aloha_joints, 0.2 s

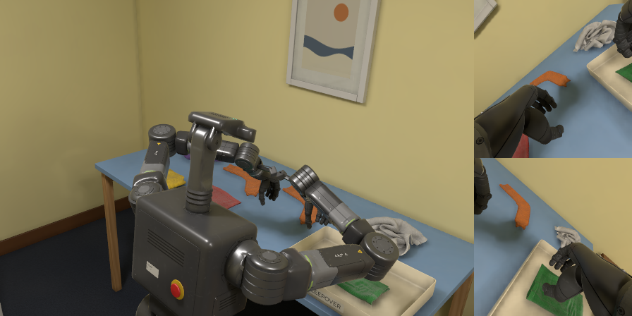R joints 89 22 -70 106 -131 101 -107, 520 -36 941, 0 0 -100, 100 -1 0, 37, tips 15 21 124, 21 73 125, 4 73 125, -13 73 122, -28 74 110. L joints 114 48 -100 115 66 -73 71, 520 169 944, 1 0 -100, -100 0 -1, 37, tips 15 -21 125, 21 -72 125, 4 -73 125, -13 -73 121, -27 -75 109. Torso joints 208. Base. Camera -591 -745 1721, 66 64 -40, 71 -71 3
[1.994, 0.846, -1.746, 2.013, 1.154, -1.282, 1.247, 0.38, 0.015, -0.021, 0.125, 0.021, -0.072, 0.125, 0.004, -0.073, 0.125, -0.013, -0.073, 0.121, -0.027, -0.075, 0.109, 1.548, 0.381, -1.215, 1.852, -2.280, 1.758, -1.872, 0.39, 0.015, 0.021, 0.124, 0.021, 0.073, 0.125, 0.004, 0.073, 0.125, -0.013, 0.073, 0.122, -0.028, 0.074, 0.110, 0.208, 0.000, 0.000, 0.000]

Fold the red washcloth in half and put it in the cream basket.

[1.994, 0.849, -1.746, 2.013, 1.154, -1.280, 1.245, 0.38, 0.015, -0.021, 0.124, 0.021, -0.073, 0.125, 0.004, -0.073, 0.125, -0.012, -0.073, 0.121, -0.027, -0.075, 0.110, 1.548, 0.379, -1.216, 1.851, -2.281, 1.760, -1.872, 0.39, 0.015, 0.020, 0.124, 0.021, 0.073, 0.125, 0.004, 0.073, 0.125, -0.012, 0.073, 0.121, -0.029, 0.074, 0.110, 0.208, 0.000, 0.025, 0.000]
